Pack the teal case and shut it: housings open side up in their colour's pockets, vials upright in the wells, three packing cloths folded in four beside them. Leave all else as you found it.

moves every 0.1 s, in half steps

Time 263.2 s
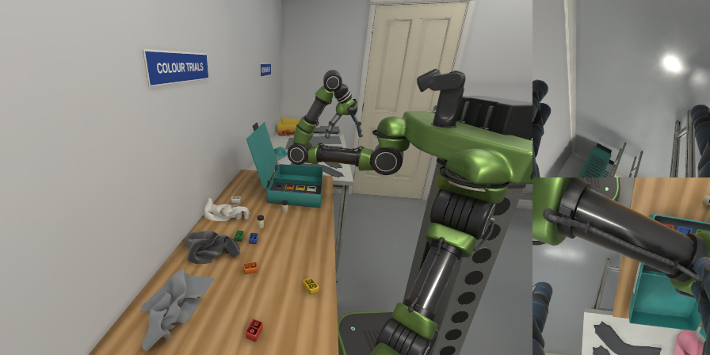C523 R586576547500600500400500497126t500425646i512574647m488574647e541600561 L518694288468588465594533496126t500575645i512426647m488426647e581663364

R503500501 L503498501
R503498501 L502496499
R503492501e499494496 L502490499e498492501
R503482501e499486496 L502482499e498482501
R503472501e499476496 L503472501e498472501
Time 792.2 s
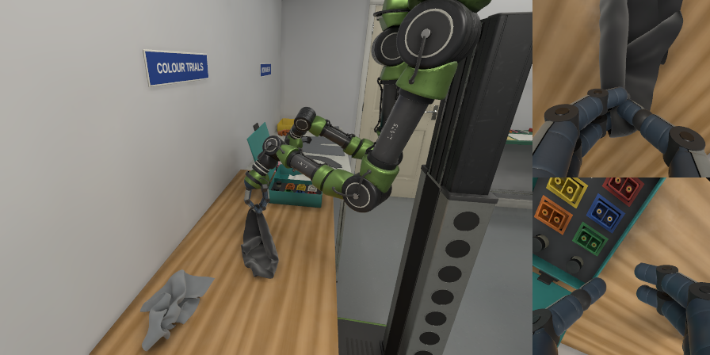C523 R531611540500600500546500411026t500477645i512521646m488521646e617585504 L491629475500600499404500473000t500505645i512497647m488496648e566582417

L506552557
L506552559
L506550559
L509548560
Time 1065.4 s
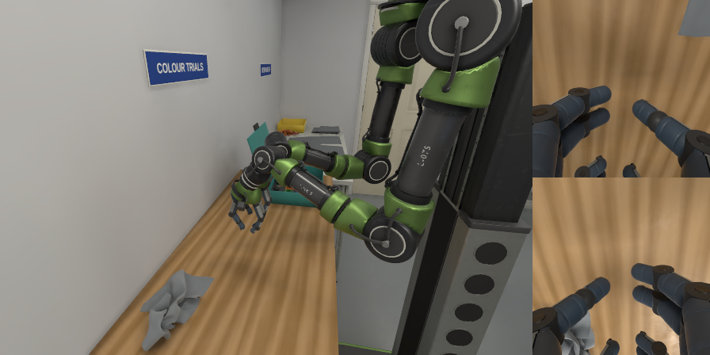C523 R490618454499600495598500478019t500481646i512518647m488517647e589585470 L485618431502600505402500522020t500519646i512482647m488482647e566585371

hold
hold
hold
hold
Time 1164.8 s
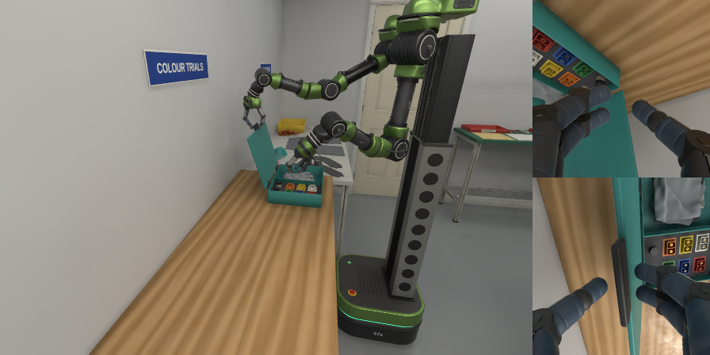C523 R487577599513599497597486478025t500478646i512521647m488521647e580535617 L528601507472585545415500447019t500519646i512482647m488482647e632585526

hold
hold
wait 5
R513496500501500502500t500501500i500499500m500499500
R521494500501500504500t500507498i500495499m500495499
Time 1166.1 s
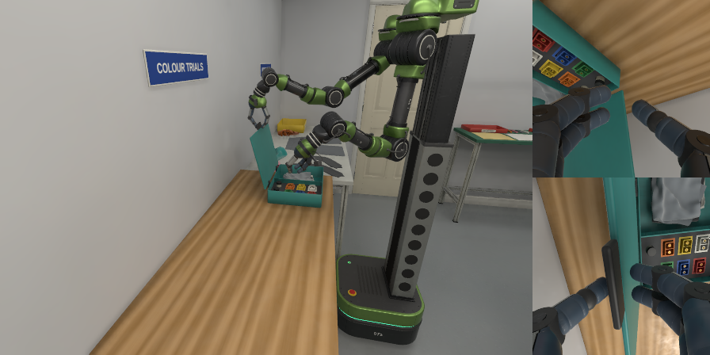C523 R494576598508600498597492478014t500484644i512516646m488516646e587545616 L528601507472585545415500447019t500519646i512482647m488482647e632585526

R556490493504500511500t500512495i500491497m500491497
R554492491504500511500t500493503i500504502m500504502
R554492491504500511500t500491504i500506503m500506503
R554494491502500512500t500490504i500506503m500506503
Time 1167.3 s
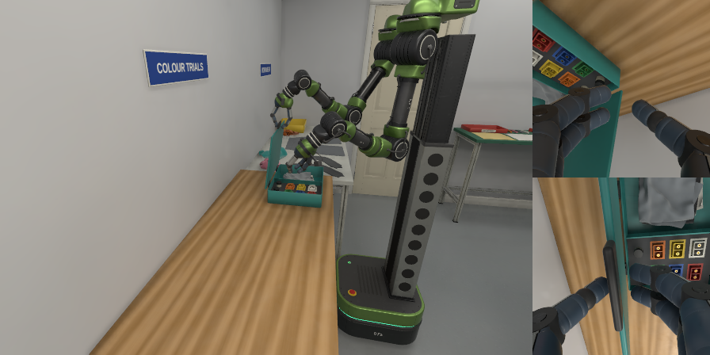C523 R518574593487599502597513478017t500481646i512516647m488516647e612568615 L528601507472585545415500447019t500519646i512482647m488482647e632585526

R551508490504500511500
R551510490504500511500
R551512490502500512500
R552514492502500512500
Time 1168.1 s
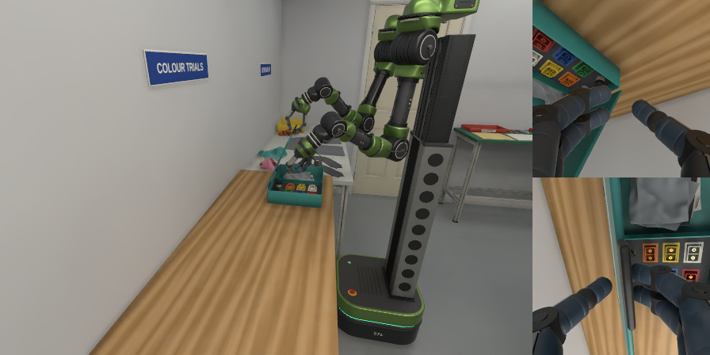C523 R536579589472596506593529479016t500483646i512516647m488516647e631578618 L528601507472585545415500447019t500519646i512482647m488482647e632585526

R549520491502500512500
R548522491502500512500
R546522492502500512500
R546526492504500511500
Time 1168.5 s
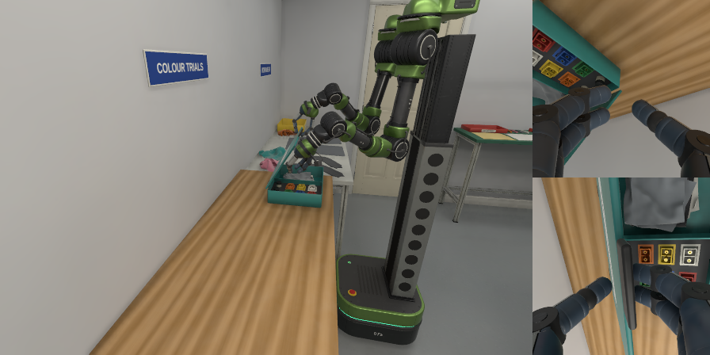C523 R544583587465593508591536480016t500483646i512516647m488516647e640581622 L528601507472585545415500447019t500519646i512482647m488482647e632585526

R546526494503500510500
R546528492503500510500
R544528492501500510500
R542530493501500510500
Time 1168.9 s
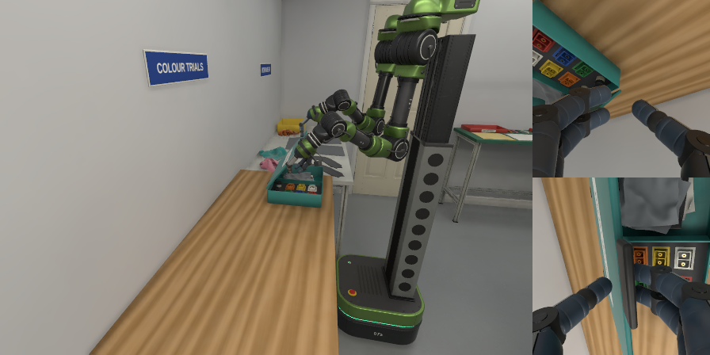C523 R550587586460591509589541480016t500483646i512516647m488516647e649584626 L528601507472585545415500447019t500519646i512482647m488482647e632585526

R542530493501500510500i500500499
R540532494501500510500m500500499
R540534494501500510500
R538534494503500510500
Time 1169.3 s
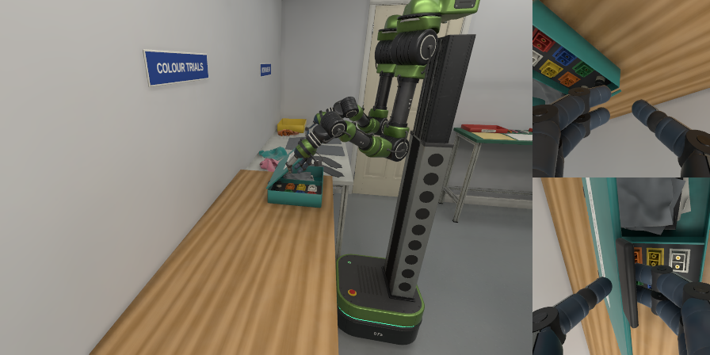C523 R557593584454588510586547481017t500483646i512517646m488517647e656585631 L528601507472585545415500447019t500519646i512482647m488482647e632585526

R532528496503500510500i500499500
R527520498m500499500
R516512499
Rm500498500
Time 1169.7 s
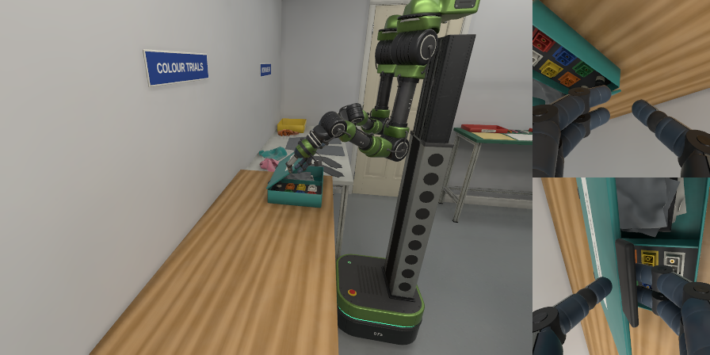C523 R561597583450586511584551482017t500483646i512517647m488517647e660585634 L528601507472585545415500447019t500519646i512482647m488482647e632585526

hold
Ri500498500
hold
hold
Ri500498499
hold
R500500500
hold
hold
R503498501m500499499
Ri500499500
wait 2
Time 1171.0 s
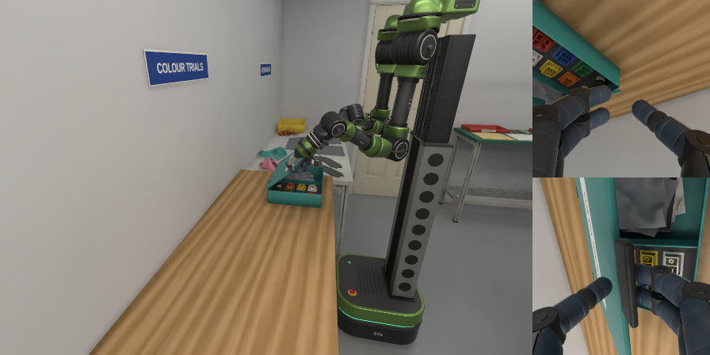C523 R561598583450586511584551481016t500483646i512516647m488516646e660585634 L528601507472585545415500447019t500519646i512482647m488482647e632585526

R506504500499500503500t500493500i500507500m500507500
R508510499499500504500i500509500m500508500
R515520500502500508500i500509499m500509500
R518526498502500508500i500506499
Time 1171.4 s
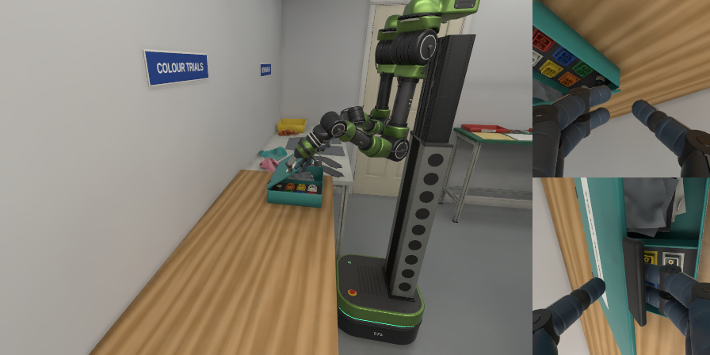C523 R562600583449585511583553481030t500477646i512523647m488523646e661585635 L528601507472585545415500447019t500519646i512482647m488482647e632585526

R520532498503500510500m500503500
R522534497501500510500m500501500
R520534498501500510500m500499500
R520534498501500508500i500498500m500498500
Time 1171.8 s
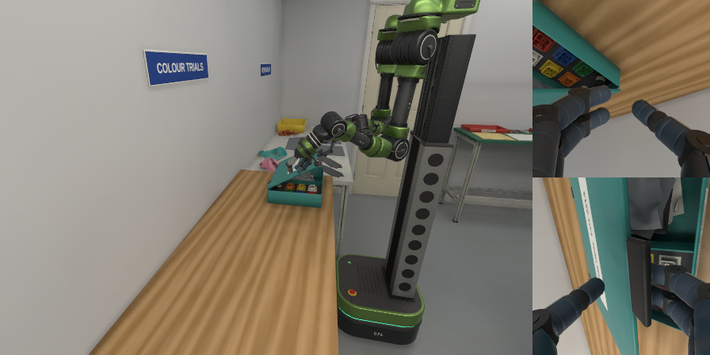C523 R565605582444582513580558482034t500476646i512527646m488527647e663585639 L528601507472585545415500447019t500519646i512482647m488482647e632585526

R518534498502500508500m500497500
R518534496501500508500i500496501
R518534496501500508500m500496500
R518534498500500506500i500496500
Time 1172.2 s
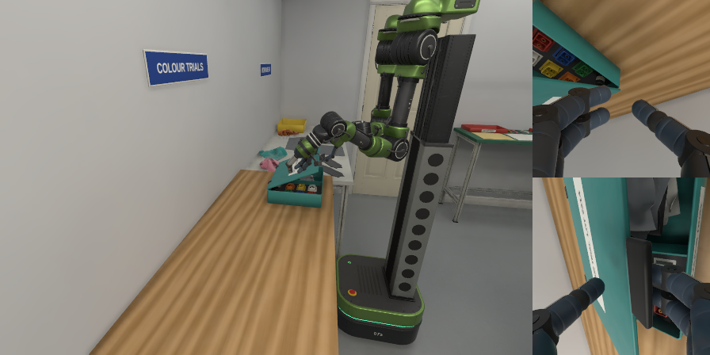C523 R568612581440579513577562483032t500476646i512525647m488525647e665585641 L528601507472585545415500447019t500519646i512482647m488482647e632585526

R518534498502500506500i500496500m500496500
R518534498502500506500m500497499
R516534499502500506500m500497499
R515536500502500506500
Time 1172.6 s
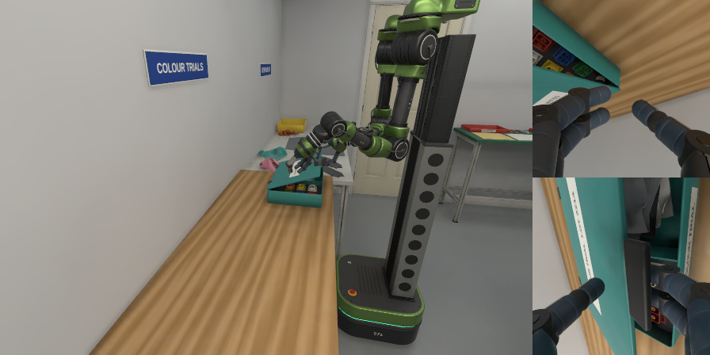C523 R571618581437576514574565483030t500476646i512522647m488523646e666585643 L528601507472585545415500447019t500519646i512482647m488482647e632585526

R514536498i500498499
R512536498501500504500
R512536498499500504500
R512536498500500506500
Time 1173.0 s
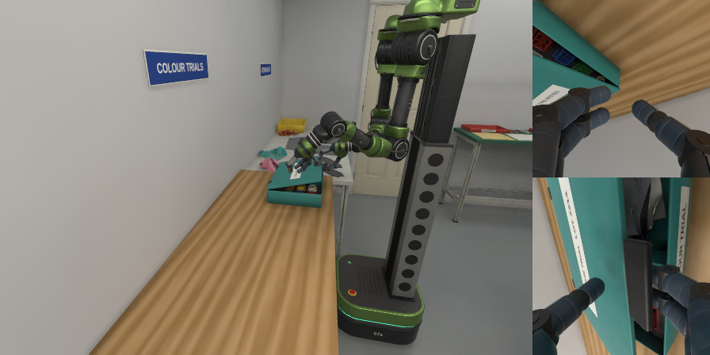C523 R573625580435575515573567484029t500476646i512522646m488522646e665585643 L528601507472585545415500447019t500519646i512482647m488482647e632585526

R511536501i500499500
R511536501501500504500i500500499m500499500
R508536499i500500499
R508536499501500504500i500500499
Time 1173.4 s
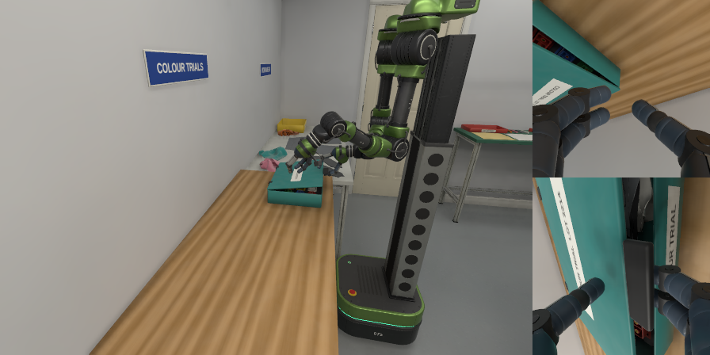C523 R574630580433573515571568484030t500476646i512522646m488522646e665585643 L528601507472585545415500447019t500519646i512482647m488482647e632585526

R508530499i500500501
R506522500i500500501m500499500
R504512501
Rm500499500
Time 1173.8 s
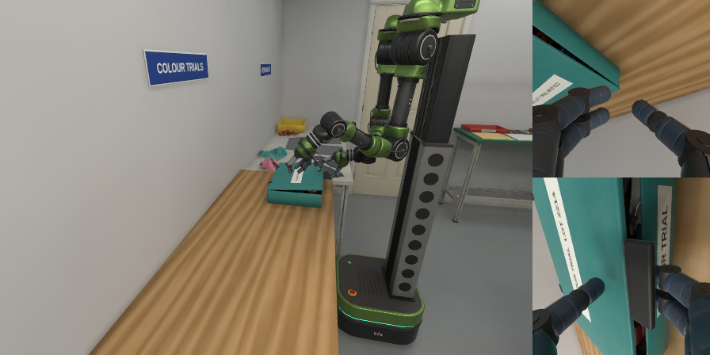C523 R574635580432572515570569484030t500476646i512523647m488523647e665585642 L528601507472585545415500447019t500519646i512482647m488482647e632585526

hold
hold
R504502501
R504504501i500499499
R504508501501500502500
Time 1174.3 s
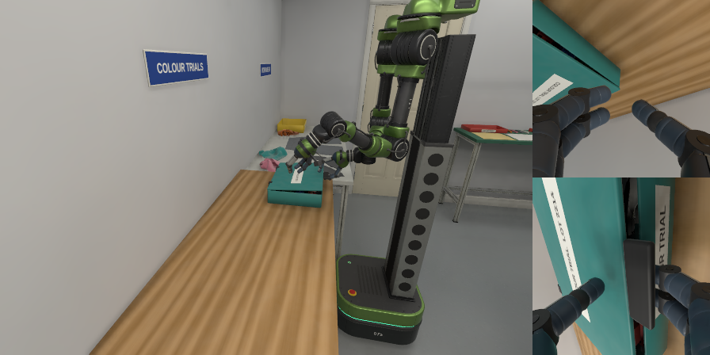C523 R575636580433572515570569484030t500476646i512523647m488523647e665585642 L528601507472585545415500447019t500519646i512482647m488482647e632585526

R504512501
R504514501i500499500
R504514501
R504514501
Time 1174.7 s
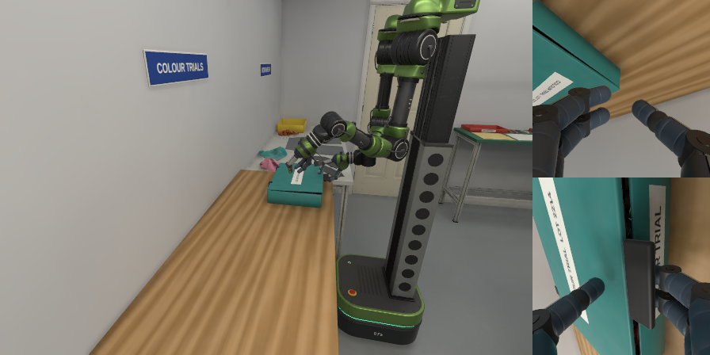C523 R575638580432572515570570484030t500476646i512523647m488523647e664585641 L528601507472585545415500447019t500519646i512482647m488482647e632585526

R504514501501500502500m500499499
R504514501i500498499
R504514501
R504512501
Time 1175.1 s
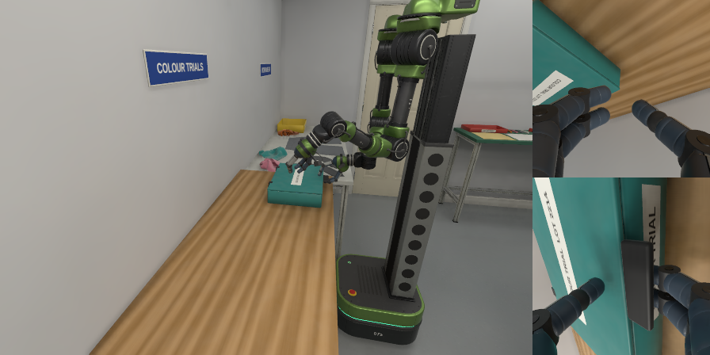C523 R575641580431571516569571485029t500476646i512522646m488522646e664585641 L528601507472585545415500447019t500519646i512482647m488482647e632585526

R504510501i500499500
Ri500501501m500501501
hold
hold
R510500499
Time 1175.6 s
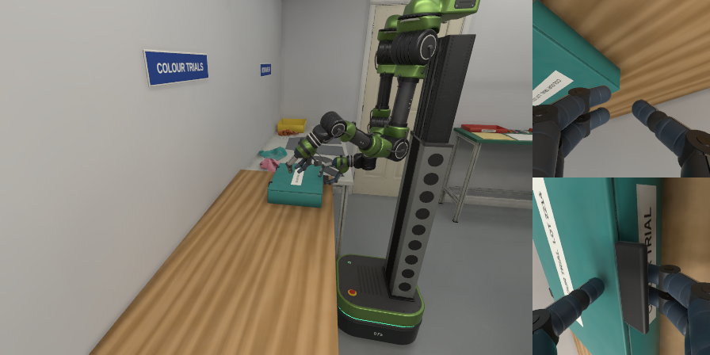C523 R575642580431571516569570485030t500476646i512523647m488523647e663585640 L528601507472585545415500447019t500519646i512482647m488482647e632585526

R520500496
R532498494499500498500
R538498494499500496500
R538498494498500494500
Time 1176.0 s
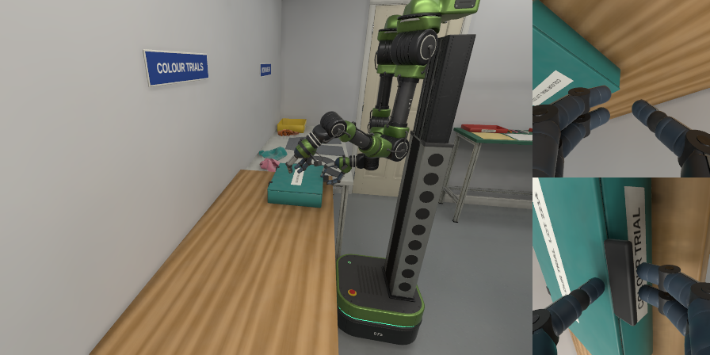C523 R579642579432572515570570485030t500476646i512523647m488523647e664585641 L528601507472585545415500447019t500519646i512482647m488482647e632585526

R532498496
hold
R510498499
hold
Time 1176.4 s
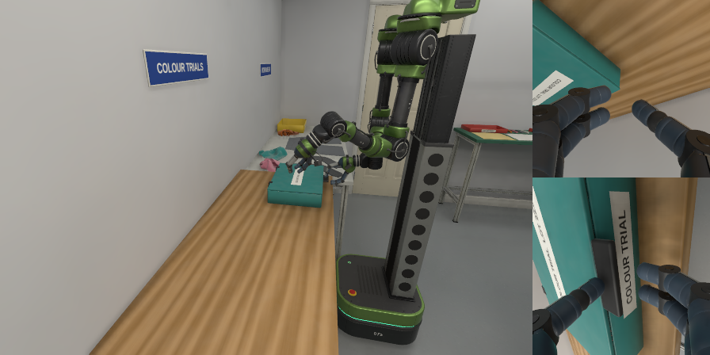C523 R583642578433573515571568484030t500476646i512523647m488523647e664585642 L528601507472585545415500447019t500519646i512482647m488482647e632585526

hold
hold
R503490501499500498500t500492500i500508500m500508500 L506496500t500508500i500492500m500492500
R503480501498500494500t500484500i500517500m500516500 L510494499t500516500i500484500m500484500
R503466503498500492500t500476500i500524500m500524500 L516494497498498501500t500524500i500476500m500476500
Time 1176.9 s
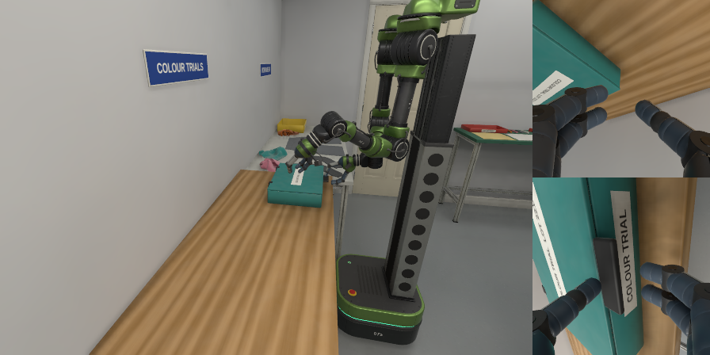C523 R583641578434573515572568484036t500472646i512526647m488526647e664585643 L529601507472585545415500447025t500522646i512479647m488480647e632585526

R503458503496500489500t500473500i500528500m500527500 L520494498496498501500t500527500i500473500m500472500
R504452507498500488500t500472499i500529499m500529499 L522494497494498502500t500528499i500471499m500471499
R502452508498500488500t500473500i500529499m500529499 L522492497t500526500i500473499m500471499
R502454508496500489500t500480500i500517500m500518500 L520494498496500499500t500526500i500473499m500478500
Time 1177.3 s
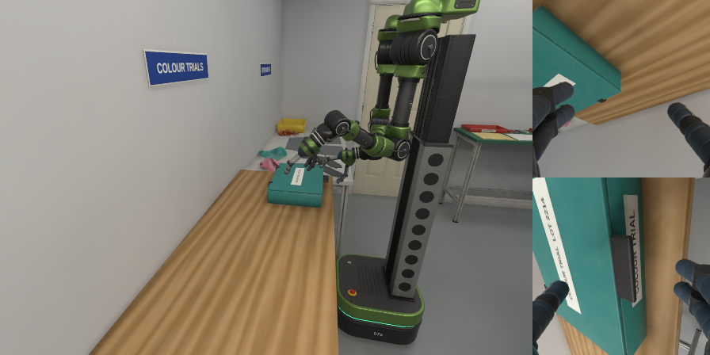C523 R584633579440579514577562483108t500437646i512562647m488562647e665585646 L532600506471586542416498446096t500557646i512444647m488444647e635585528

R502456508496500489500i500512499m500512499 L519494500496500499500t500518500
R504458511496500489500 L517496501496498499500m500490499
R502460514496502489500t500499500 L518496503496498501500
R503462516494502489500i500501500 L518496503496498501500
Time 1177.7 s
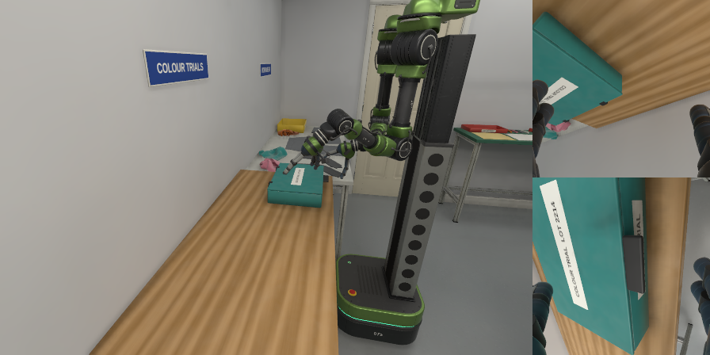C523 R584626580445583512581556481126t500425646i512574646m488573647e667584648 L534599506471587540416497445126t500575646i512426646m488428647e637585529

R504462518494502489500 L518496503496498501500
R503462522494502489500 L517496501496498501500
R503462524494502489500 L517496501496498501500
R503464528494502489500 L515496501496498501500
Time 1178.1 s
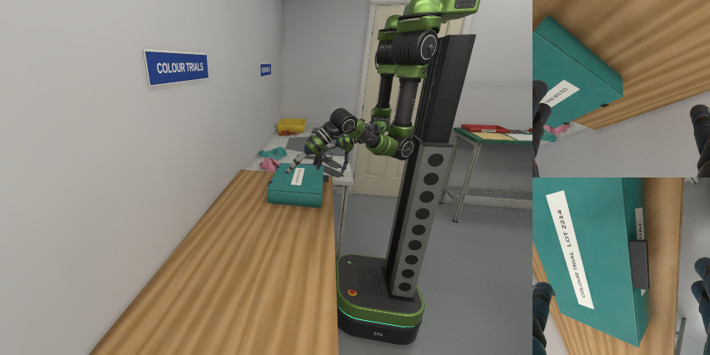C523 R584621583451586510584550479126t500425646i512574647m488574646e669584649 L537599506470587538417495445126t500575646i512426646m488426647e640585530

R503464530495502491500 L515496501496498499500
R503464535497502490500 L515496501
R501466537497502490500 L515496501496498501500
R502468539496502489500 L515498501496498501500
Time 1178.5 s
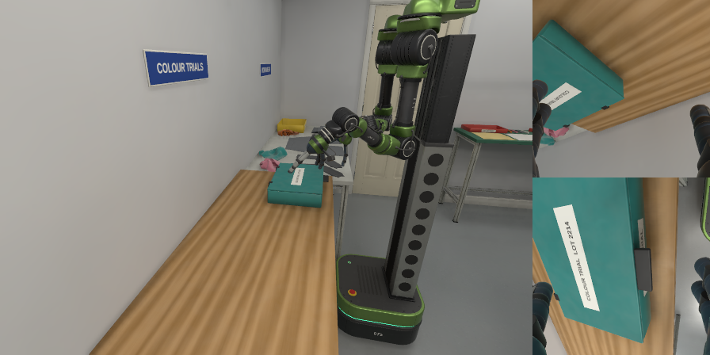C523 R584614589457590508587544476126t500425646i512574647m488574646e672583651 L539599506469588536418494444126t500575646i512426646m488426647e642585531

R503468541494502489500 L515498501496498501500
R501468544494502489500 L513496502
R502470546494500489500 L513496502496498501500
R501472548494500489500 L513498502
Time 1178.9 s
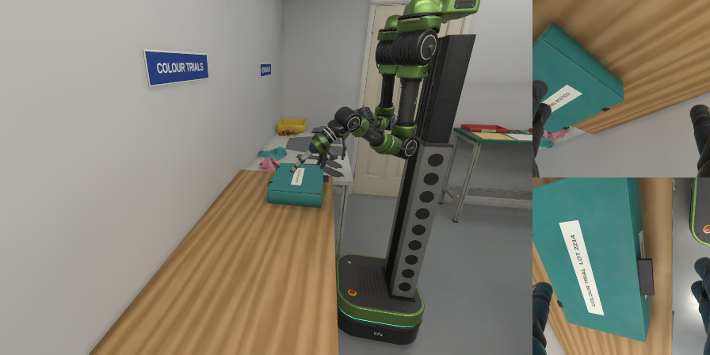C523 R584609596463593505589537474126t500425646i512574647m488574646e676583653 L541598506468589533418492443126t500575646i512426646m488426647e644585532

R501474550494502489500 L513498502496498499500
R502476554497502490500 L511498501496498499500
R502476554497502490500 L511498501
R503480547498502492500 L509498501496498501500
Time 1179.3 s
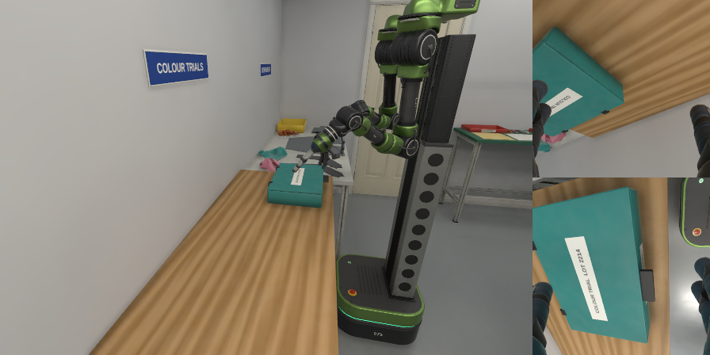C523 R585605605469595502591530473126t500425646i512574647m488574646e681582653 L543598506468590531419491442126t500575646i512426646m488426647e646585533

R501486537496502493500
R503492522 L504500501
R501496510499500498500
hold
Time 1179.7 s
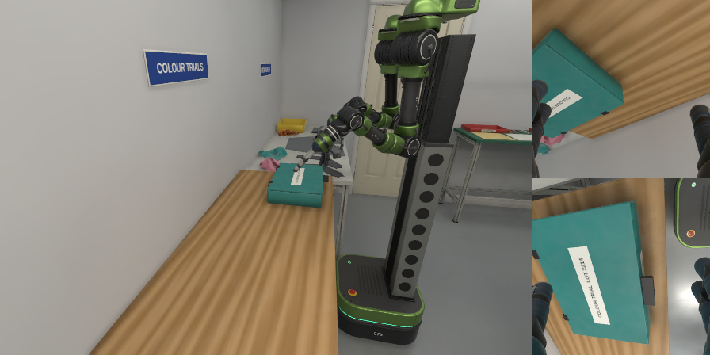C523 R585603610472596501592527471126t500425646i512574647m488574646e683581652 L544598506468590530419490442126t500575646i512426646m488426647e648584534

hold
hold
hold
hold
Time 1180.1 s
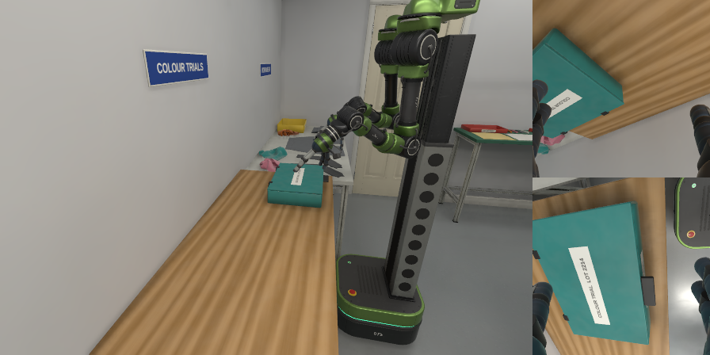C523 R585603610473596501592527472126t500425646i512574647m488574646e683581652 L544598506468590530419490442126t500575646i512426646m488426647e648584534

hold
hold
hold
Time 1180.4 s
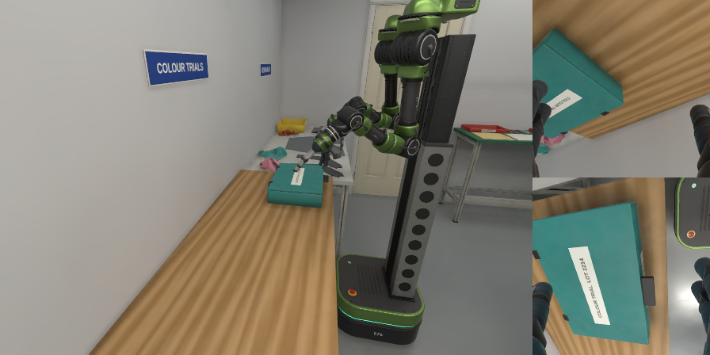C523 R585603610472596501592527472126t500425646i512574647m488574646e683581652 L544598506468590530419490442126t500575646i512426646m488426647e648584534

hold
hold
hold
hold
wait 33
done
